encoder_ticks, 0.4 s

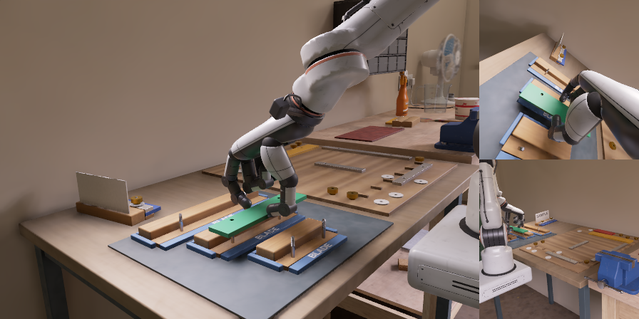R joints -60 -4 129 -62 52 79, 401 344 51, -1 0 -100, 100 -1 -1, 22, tips 24 37 155, 24 97 156, 9 64 89, -14 61 79, -31 59 72. Torso joints 435. Camera -38 858 317, 67 -71 -24, -73 -68 -4
1369,2006,3517,1339,2644,2945,22,24,37,155,24,97,156,9,64,89,-14,61,79,-31,59,72,435

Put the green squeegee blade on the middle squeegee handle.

1369,2012,3522,1333,2635,2961,7,25,54,148,27,81,150,9,64,90,-15,61,80,-30,59,73,435
